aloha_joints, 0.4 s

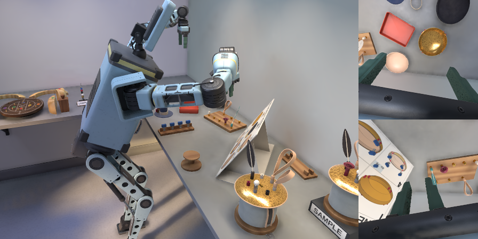R joints 126 35 -78 96 94 -98 38, 539 -152 281, 16 8 -98, -41 91 1, 26. L joints 167 59 -112 83 113 -115 24, 455 437 421, 0 0 -100, 0 100 0, 110. Torso joints 411. Base. Camera -46 -1366 774, 23 87 -44, 97 -25 1
[2.920, 1.028, -1.963, 1.443, 1.971, -2.007, 0.417, 1.00, 2.191, 0.607, -1.368, 1.672, 1.635, -1.703, 0.663, 0.24, 0.411, 0.000, 0.000, 0.000]

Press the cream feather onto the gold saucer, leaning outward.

[2.921, 1.028, -1.962, 1.443, 1.971, -2.008, 0.417, 1.00, 2.162, 0.379, -1.381, 1.580, 1.595, -1.620, 0.583, 0.24, 0.411, 0.000, 0.000, 0.000]
